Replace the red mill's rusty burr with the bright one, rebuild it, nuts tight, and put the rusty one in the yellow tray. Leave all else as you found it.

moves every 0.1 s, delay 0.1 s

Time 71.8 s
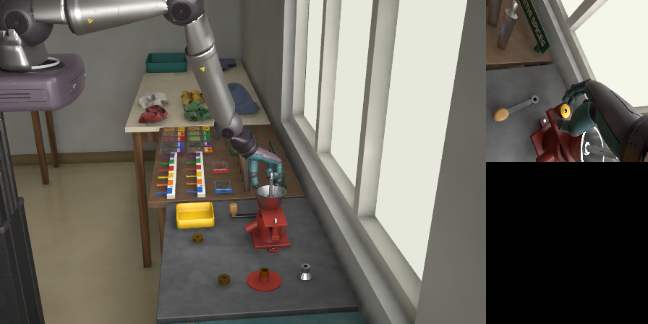C522 R516657584512598484579500561038t515520624i524573625m506574626r490540566l479539560e464526546

hold
hold
hold
R499499498
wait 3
R508499499
R516500500
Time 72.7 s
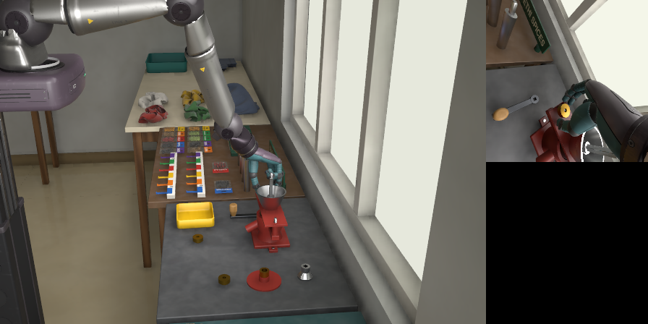C522 R516657584512598484579500561038t515520624i524573625m506574626r490540566l479539560e464526545

R521500501
R520499502
R518498506
R515499511t500509499
R508499517t502510499
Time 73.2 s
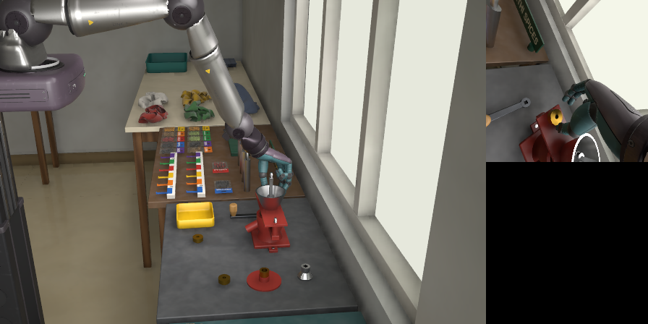C522 R524657585512598484579500561045t513514625i524573625m506574626r490540566l479539560e464528547

R501499520t504511499
R491499520t506509500
R483500516t508505500
R478500507t508500501e500497503
R479500498t506497501
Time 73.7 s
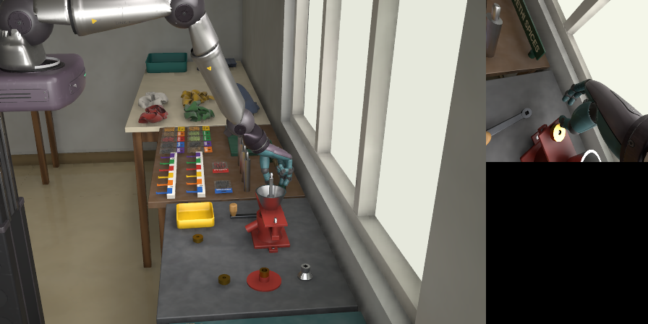C522 R523657592512598484579500561030t515528623i524573625m506574626r490540566l479539560e464528554

R483500489t503495501
R489500485t500494501
R495499483t498493501
R501499482t495492501
R506499483t492492500
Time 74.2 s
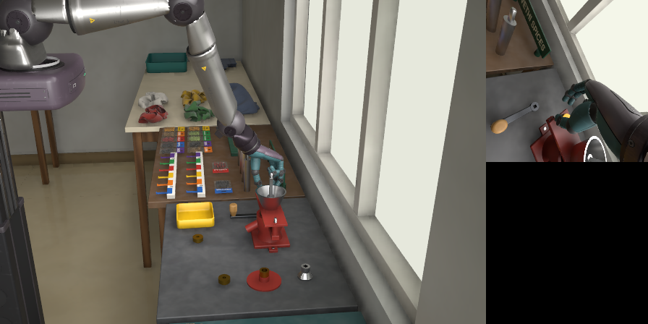C522 R517657589512598485579500561033t523525624i524573625m506574626r490540566l479539560e464526550

R511499485t489493500
R516499490t488497500
R518498496t490502499
R517498504t494506499
R513499511t498506499
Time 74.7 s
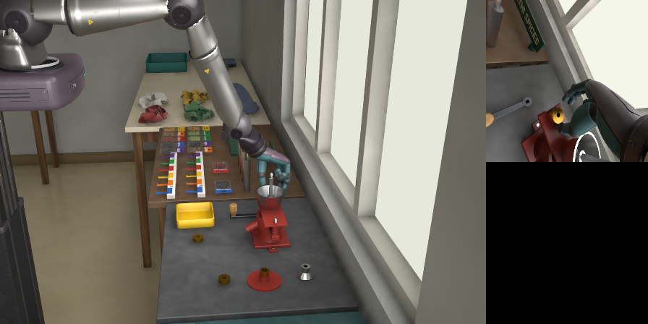C522 R523657584512598484579500561043t511515624i524573625m506574626r490540566l479539560e464528546

R507499516t501505500
R501499519t503505500
R492499518t506505501
R484499514t508505501
R479500507t510502501
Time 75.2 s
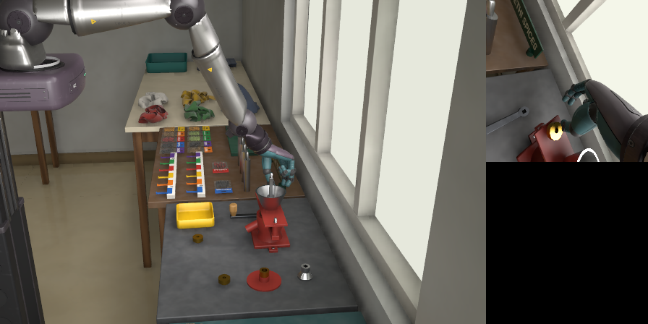C522 R525657591513598484579500561035t507523623i524573625m506574626r490540566l479539560e464529553

R477501498t510497501
R481501490t509493501
R485501484t505489502
R489499478t501487502
R490499475t497488501
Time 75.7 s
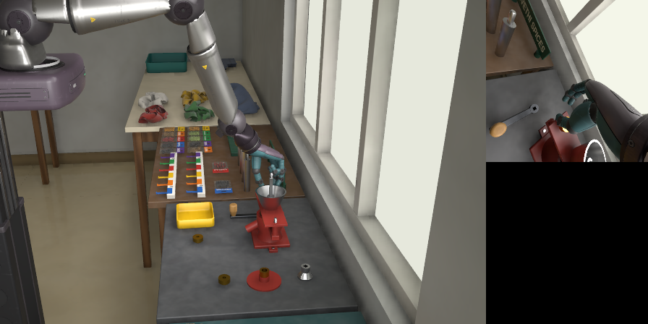C522 R518657590512598484579500561032t522526624i524573625m506574626r490540566l479539560e464526552

R493498479t494490501
Rt495497500
R497499496t496503500
hold
Rt499504499
